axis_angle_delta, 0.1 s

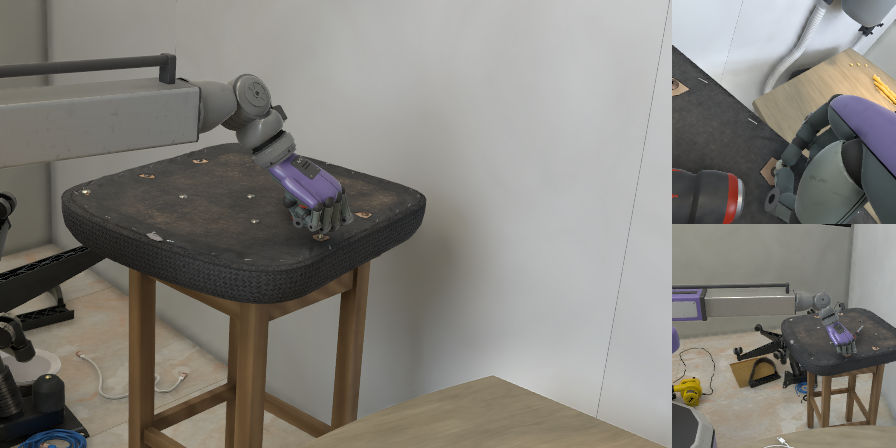R 553 729 205, 2 18 -98, 100 -9 0, 0, tips 17 38 103, 19 57 102, 7 33 78, -9 29 71, -17 31 62. Camera 964 -712 783, -24 90 -35, 96 28 7

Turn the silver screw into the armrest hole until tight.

position: 0.0 0.0 -0.3; rotation: 0.12 -0.02 -0.99 4.9; thumb: 0.1 0.1 0.0; index: 0.1 -0.2 0.0; middle: 0.0 0.1 0.1; ring: 0.0 0.1 -0.1; little: 0.0 0.0 0.1
